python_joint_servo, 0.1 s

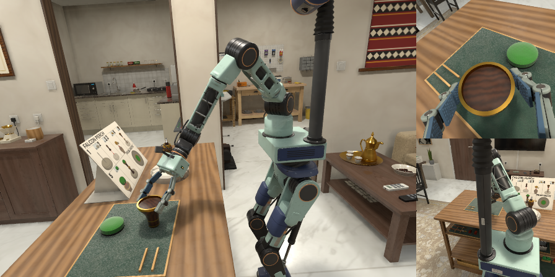R joints -47 48 -27 111 -46 -39 -138, 589 351 97, 52 57 -64, 74 -68 0, 89. Torso joints 408. Camera 397 1028 525, -3 -95 -30, -100 5 -6
arm.servo_j([-0.813, 0.834, -0.465, 1.931, -0.797, -0.686, -2.408])
arm.gripper.move(0.089)
torso.move(0.408)

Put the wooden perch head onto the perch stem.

arm.servo_j([-0.809, 0.786, -0.467, 1.946, -0.840, -0.664, -2.383])
arm.gripper.move(0.072)
